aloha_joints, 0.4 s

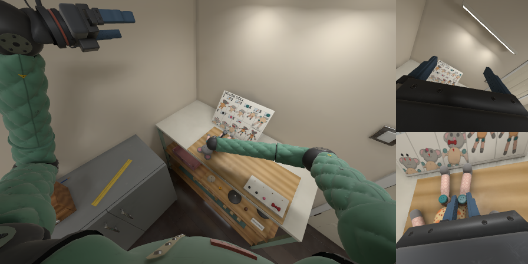R joints 56 30 -93 95 7 -89 -69, 810 -137 841, 67 -42 -61, -54 -84 0, 21. L joints 41 47 4 143 -110 69 46, 578 248 1558, 76 -64 -7, -58 -73 37, 110. Torso joints 858. Base. Camera 143 9 1618, 69 5 -72, 7 -100 0
[0.716, 0.824, 0.064, 2.498, -1.929, 1.199, 0.799, 1.00, 0.975, 0.531, -1.617, 1.654, 0.125, -1.555, -1.210, 0.19, 0.858, 0.000, 0.000, 0.000]

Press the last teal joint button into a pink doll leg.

[0.718, 0.824, 0.064, 2.498, -1.928, 1.199, 0.800, 1.00, 0.980, 0.536, -1.611, 1.667, 0.142, -1.564, -1.222, 0.00, 0.857, 0.000, 0.000, 0.000]
